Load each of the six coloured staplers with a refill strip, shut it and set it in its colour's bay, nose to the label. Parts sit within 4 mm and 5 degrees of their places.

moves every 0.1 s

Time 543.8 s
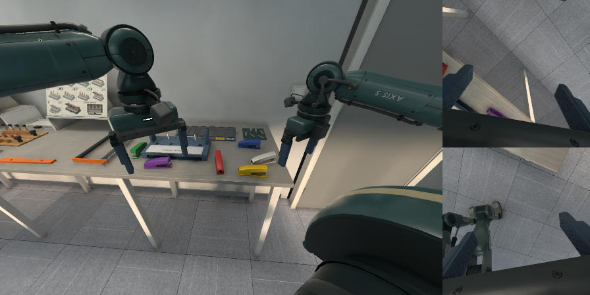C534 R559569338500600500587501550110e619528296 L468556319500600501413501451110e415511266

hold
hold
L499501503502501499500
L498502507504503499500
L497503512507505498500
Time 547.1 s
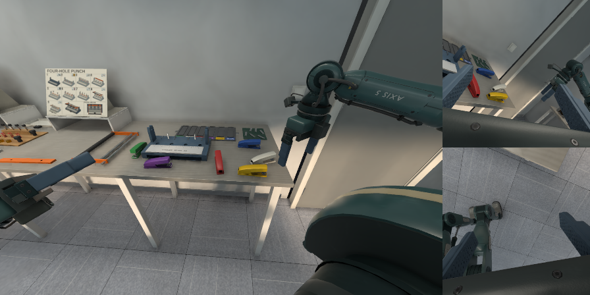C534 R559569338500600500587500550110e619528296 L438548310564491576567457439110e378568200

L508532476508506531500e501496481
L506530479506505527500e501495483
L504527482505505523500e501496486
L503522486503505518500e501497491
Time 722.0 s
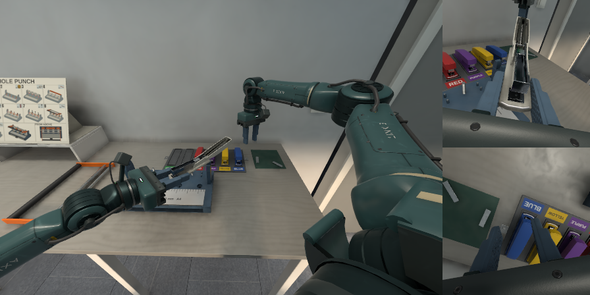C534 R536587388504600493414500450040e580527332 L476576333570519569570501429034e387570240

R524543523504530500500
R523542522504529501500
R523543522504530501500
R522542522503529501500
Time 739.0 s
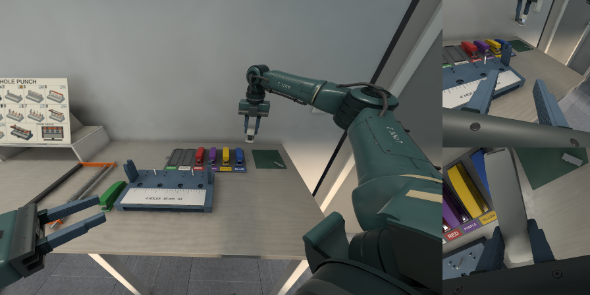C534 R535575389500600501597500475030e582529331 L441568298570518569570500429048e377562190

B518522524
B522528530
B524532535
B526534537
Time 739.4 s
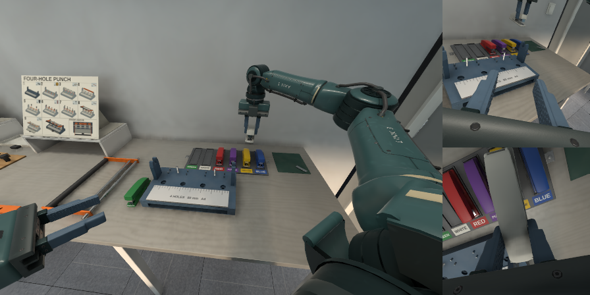C534 R535575389501600501597500475030e582529331 L441568298570518569570500429048e377561190

B526534537
B524532535
B521528531
B517522524
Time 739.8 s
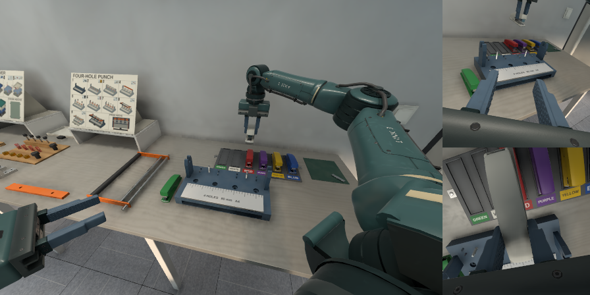C534 R535575389501600501597499475030e583529331 L441568298570517569570500429048e378561190

B512515517
B506507509
hold
R501499500501500501500
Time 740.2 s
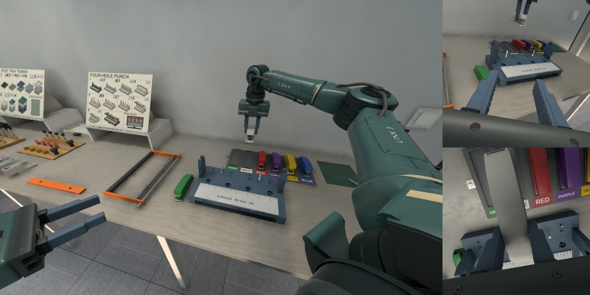C534 R535575389501600501597499475030e582529331 L441568298570517569570500429048e378561190

hold
hold
hold
hold
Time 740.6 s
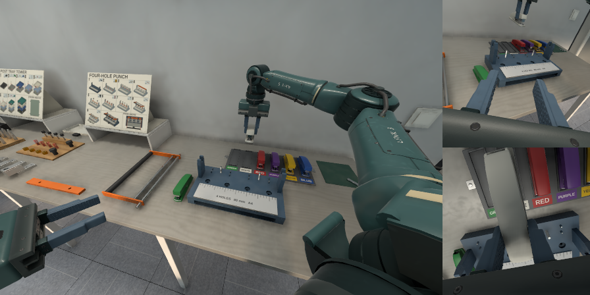C534 R535575389500600502597500475030e583529331 L441568298570518569570500429048e377561190

R500511500
R500524500
R501535500
R501539500
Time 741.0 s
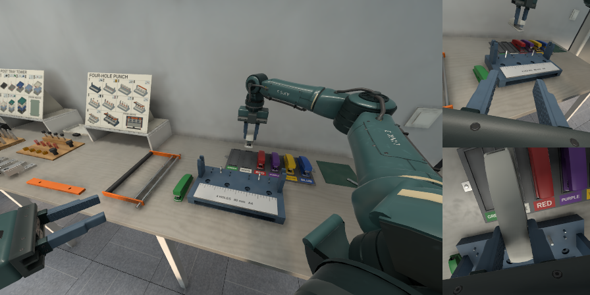C534 R535583389500600502597500475030e584532331 L441568298570518569570500429048e377561190

R500540499
R500538499
R500533500
R500526500
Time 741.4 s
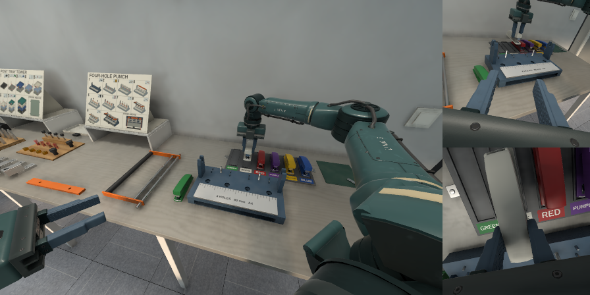C534 R535600389500600501597500475030e584538332 L441568298570518569570500429048e377561190

R500514500
hold
R500499500
hold
hold
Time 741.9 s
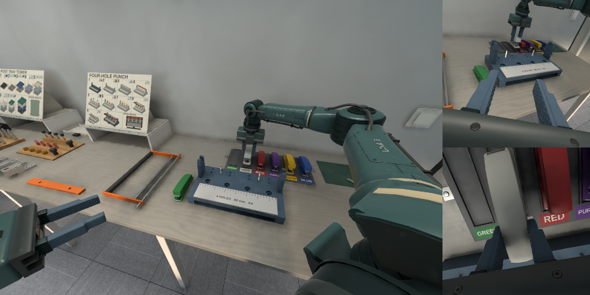C534 R535604389500600502597500475030e584540332 L441568298570518569570500429048e377561190

R502507509499500500500
R504515517
R504521518499499500500
R503520515
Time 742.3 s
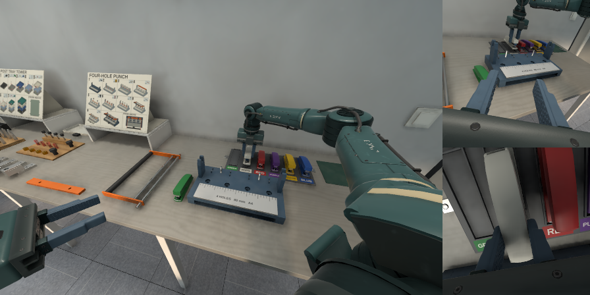C534 R536609394500600500597500476030e580542334 L441568298570518569570500429048e377561189

R502516509500500500500
R501511503
R500505501
R500501500
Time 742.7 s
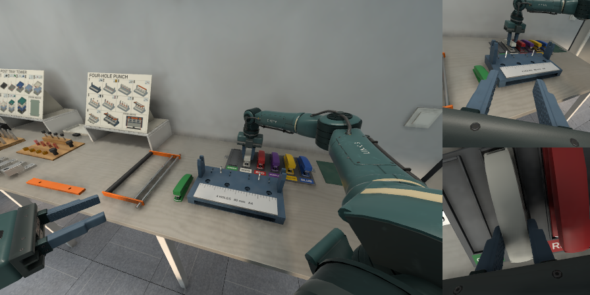C534 R537614397500600500597500476030e577545335 L441568298570518569570500429048e377561190

hold
hold
hold
R500501500499500500520
hold
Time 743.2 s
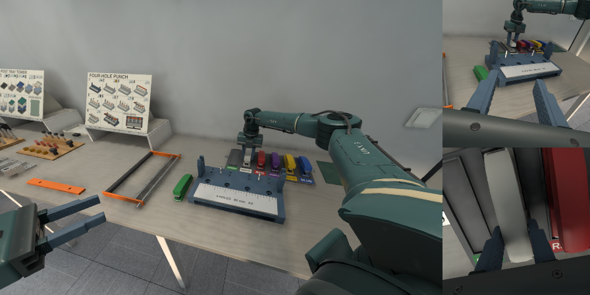C534 R537614397500600500597500476036e577545335 L441568298570518569570500429048e377562190

hold
hold
hold
hold
R500492500
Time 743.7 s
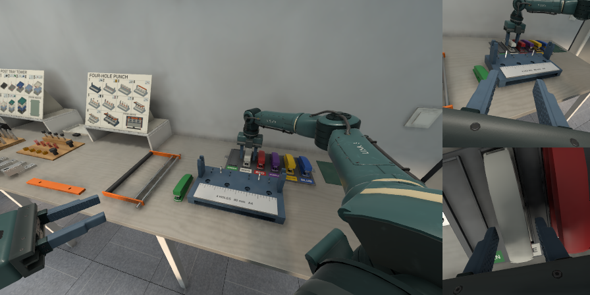C534 R537614397500600499597500476050e577545335 L441568298570518569570500429048e377561190

R500477500
R496466498501500500500e504484498
R489461493e502481499
R478465485e500484499
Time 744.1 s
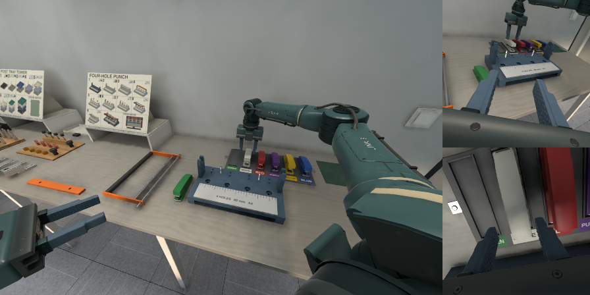C534 R535602396500600500597500476050e578539334 L441568298570518569570500429048e377562190

R467473479e495488501
R461479475500499500500e491488502
R459480474e489489502
R459481473
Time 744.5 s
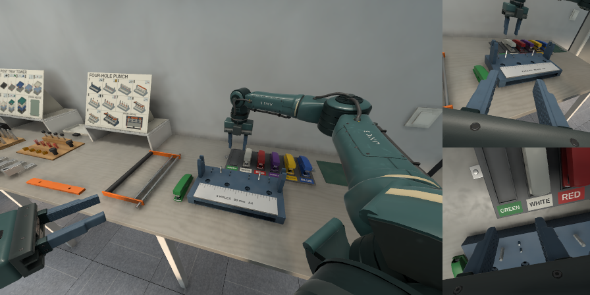C534 R519592386500600501597500476050e575534335 L441568298570517569570500429048e377561190

R459483473499499500500
R458486473
R457489472
R456492472
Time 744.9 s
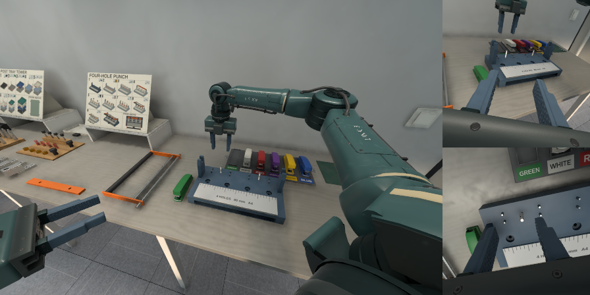C534 R501586374500600500597500477050e566531337 L441568298570518569570500429048e377561190

R457495472500499500500
R456497472
R456499471e468494501
R457505472e467496500
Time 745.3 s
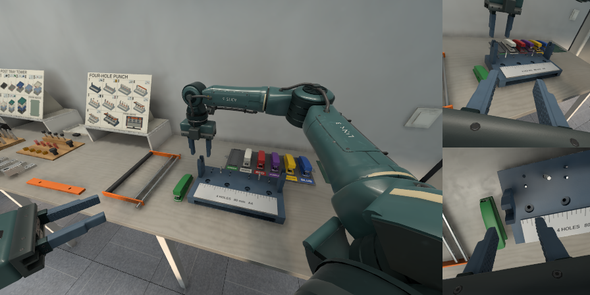C534 R482584362500600500598500478050e553529338 L441568298570518569570500429048e377561190

R459513474
R465525478
R473537483500499500500
R481543488
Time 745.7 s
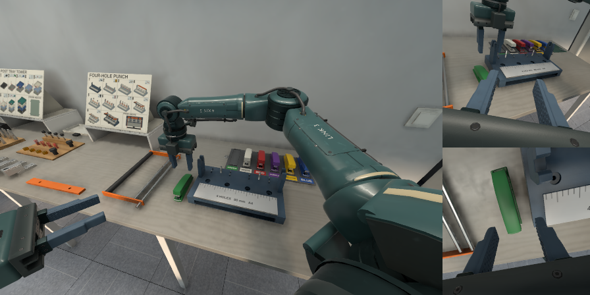C534 R468594353501600500598499478050e541532338 L441568298570518569570500429048e377561190

R487541492
R492530495
R497514497500500501500
hold
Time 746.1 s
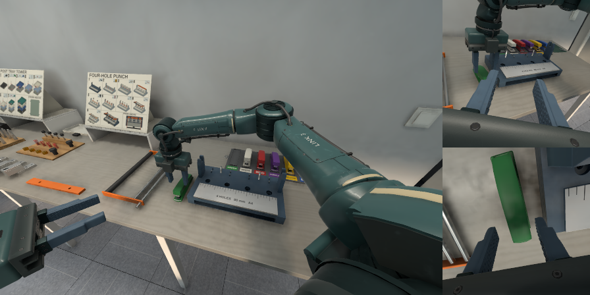C534 R464607350500600500598500479050e537538338 L441568298570518569570500429048e377561190

hold
hold
hold
R500500500500500500497
hold
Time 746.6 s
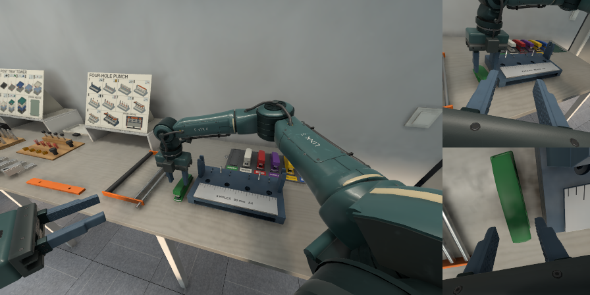C534 R464606350500600500598500479047e537538338 L441568298570518569570500429048e377561190

R500506501500499500500
R501516502500498500500
R502523503500498500500
R501524502
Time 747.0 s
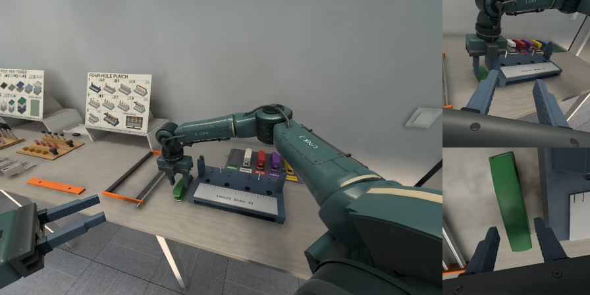C534 R464612351500600500598500481047e537541338 L441568298570518569570500429048e377561190

R500519500
hold
hold
hold
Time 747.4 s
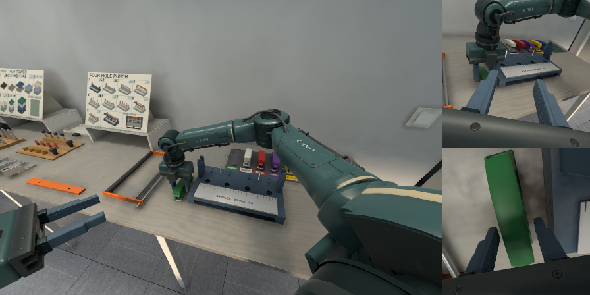C534 R464617351500600500598500481047e536544338 L441568298570518569570500429048e377561190

hold
hold
R500500500500500500471
hold
hold
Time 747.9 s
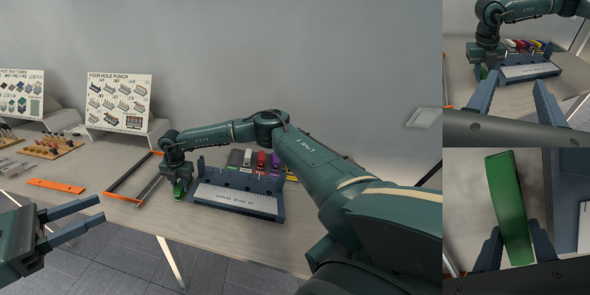C534 R464617351500600500598500481031e536544338 L441568298570518569570500429048e377561190

hold
hold
hold
R500492500
R500477500
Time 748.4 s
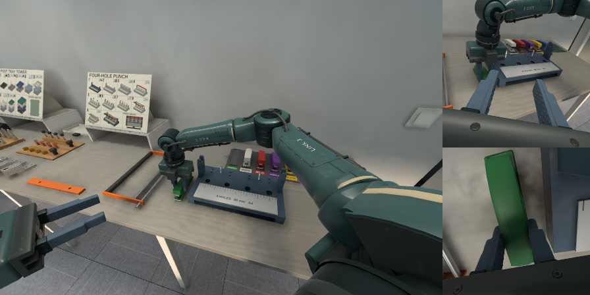C534 R464615350500600500598500481030e536543338 L441568298570518569570500429048e377561190

R500461501
R500452500e503474499
R500449500e501473498 L505501505
R500449499e501475497 L514503513
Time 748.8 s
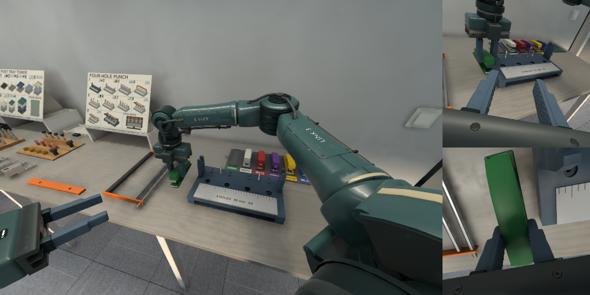C534 R464595351500600500598500481030e538534338 L443569300570518569570500429048e377562191

R503451497500502500500e503477497 L523504522
R506452491500508500500e508475496 L528505528
R512459481500518500500 L531505530
R519471470500529499500 L531506530
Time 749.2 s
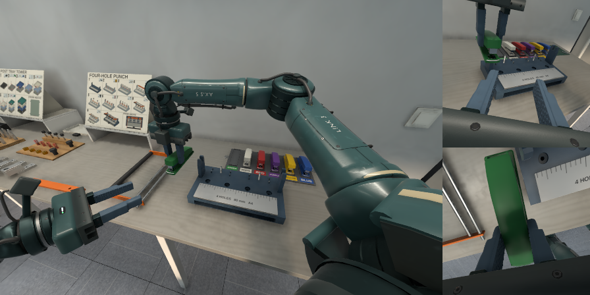C534 R468576345500600500593500463030e542524336 L455571312570517569570500429048e376564207

R523482465500533499500 L529506528
R523488466500532500500 L526505525
R516493475500524500500 L518504517500500500500
R507497488499512500500 L508502508
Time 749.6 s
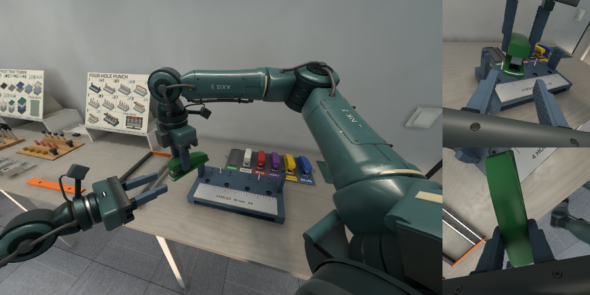C534 R476572333500600500571500429030e551518335 L464573321570517569570500428048e377560225

R501500497
hold
hold
hold
L507501508499500500500
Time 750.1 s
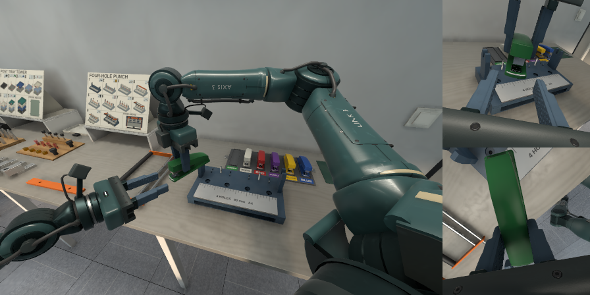C534 R476572332500600499570500429030e551519335 L464573321570517569570500429048e378559225

L515502515
L520503520499499501500
L520505520
L518505519
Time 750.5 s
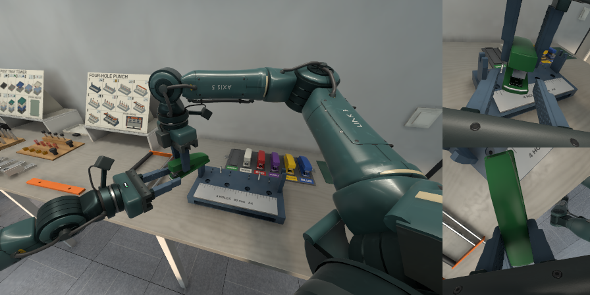C534 R476572333500600499570500429030e551519335 L471574328570519569571500429048e383566235

L516505516
L510503510
hold
hold
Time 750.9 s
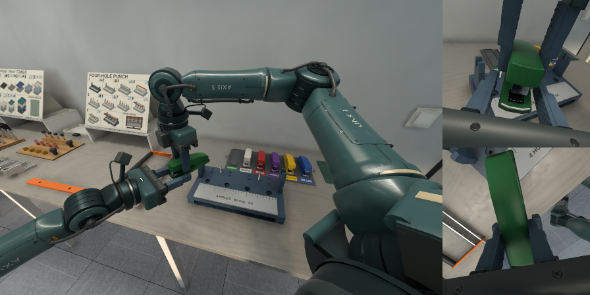C534 R476572333500600499570500429030e551519335 L476575333570519569571500429048e387570240

hold
R500499500501500499506 L500500500500500500472
hold
R500499500500500500500
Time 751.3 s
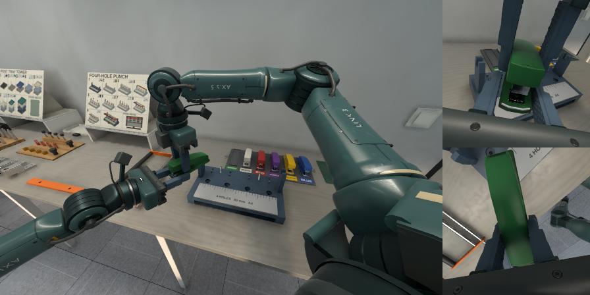C534 R476572333500600500570500429030e551518335 L476575333570519569571500429034e387570240

hold
hold
R500500500
R501498500
R501494501
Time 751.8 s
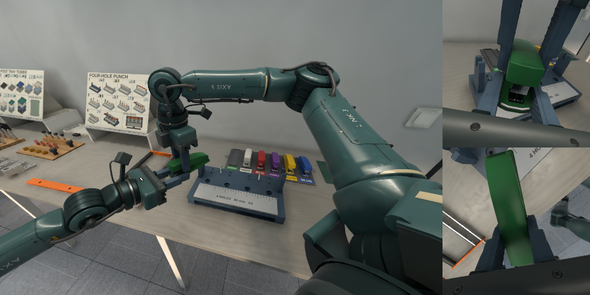C534 R476572333500600500570500429030e551518335 L476575333570519569571500429034e387570240

R503488503
R505483505 L499501499500500500500
R508480508 L499502499
R512478511
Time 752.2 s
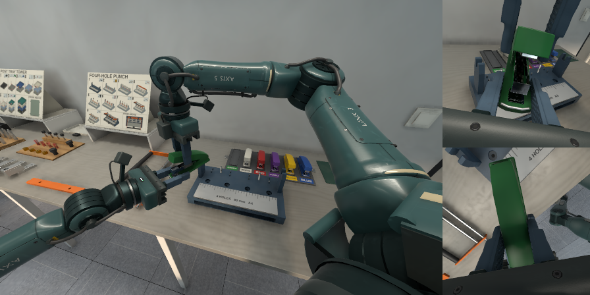C534 R477566334499600499570500429031e553517335 L476575333570518569571500429034e387570240

R515479514e511491496
R517481516e513492496
R519484519e514495497
R521488521
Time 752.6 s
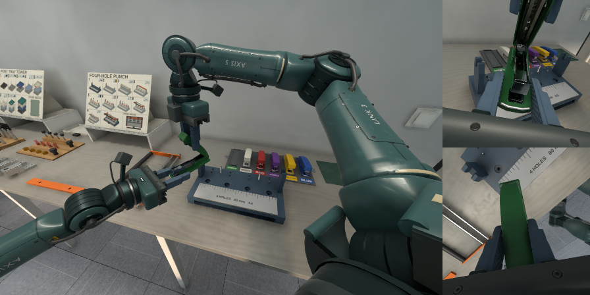C534 R484558340499600499570500429031e558515333 L476575333570518569570500429034e387570240

R522493522
R523497522
R523502523
R523507523
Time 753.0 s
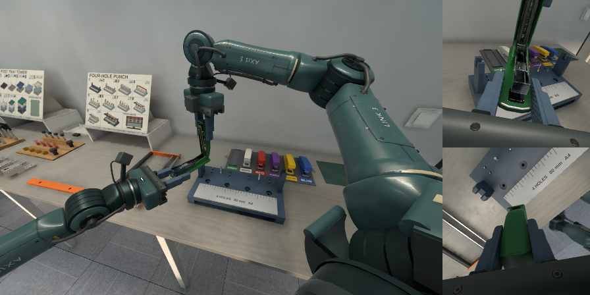C534 R492557349498600498571500429031e565516333 L476576333570519569571500429034e387570240

R522512522500500500500
R520516520496500504500
R517518517489501510500
R514520514482500517500
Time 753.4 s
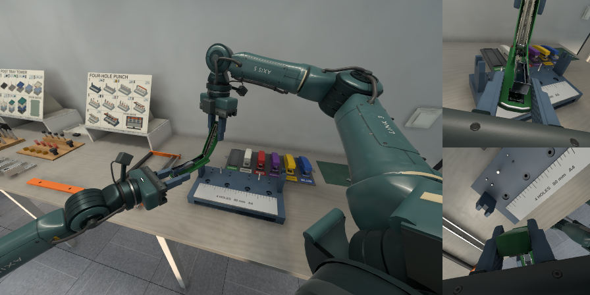C534 R500562357490599490570500429030e573523333 L476576333570519569571499429034e387570240

R511520511479500521500
R509520508479500521500e520525497
R506518506481500519500
R504516504484500516500
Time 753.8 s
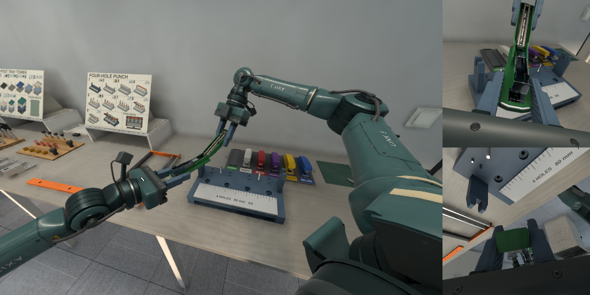C534 R503571359461584461571500429031e581534333 L476575333570519569571499429034e387570241

R502514502486500513500
R501513501488500512500
R501509501492500508500
R502505501496500503500
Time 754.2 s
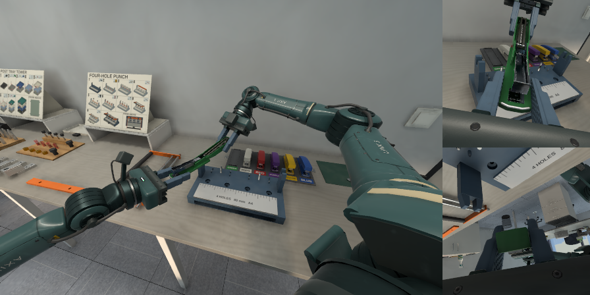C534 R503576359447567448570500429030e583541332 L476576333569520569571499429034e387570240

hold
hold
hold
R502501502500500499510
hold
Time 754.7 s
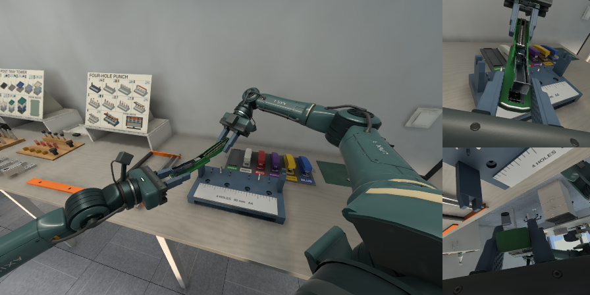C534 R503576359447566447570500429034e583541333 L476576333569519569571499429034e387570240

hold
R499501499
R504495504
R512485512
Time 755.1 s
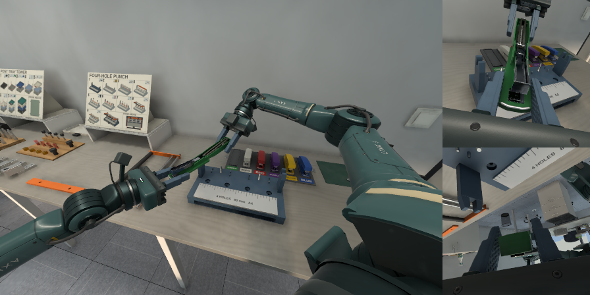C534 R504575360447567447570499429040e582541333 L476576333570519569571500429034e387570240

R518473517
R519465517
R525469512500503496500
R537486504498508490500
